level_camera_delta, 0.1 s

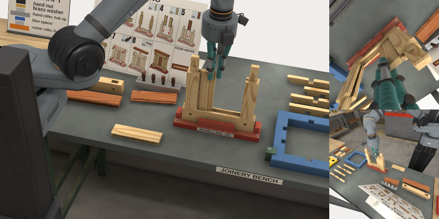R 173 903 1254, 0 100 0, -97 0 24, 16. Base. Camera 1914, 2 64 77, 100 -3 0

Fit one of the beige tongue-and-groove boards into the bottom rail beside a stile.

R500500500500500500514
